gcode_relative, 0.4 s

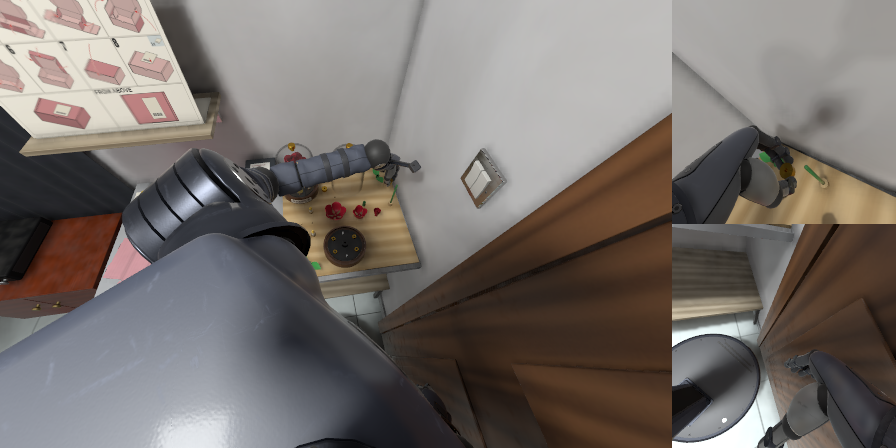R 153 -164 807, -43 0 -90, 89 15 -43, 96, tips 15 -12 123, 21 106 124, 4 106 125, -13 107 122, -28 104 102. L 574 340 924, 5 -11 -99, -92 -39 -1, 15, tips 15 -31 124, 24 -62 125, 7 -62 125, -10 -42 56, -22 -41 51. Base. Head 51 60. Camera 93 51 1536, 31 38 -87, 77 -63 0

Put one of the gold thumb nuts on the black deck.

T2 G91 G1 X-94.2 Y-32.1 Z27.9 A0.3 B0.1 C-3.6 S0.0
T2 M100 (thumb) -0.9 -2.6 -0.8
T2 M100 (index) -1.0 1.1 0.0
T2 M100 (middle) -0.5 2.6 -0.2
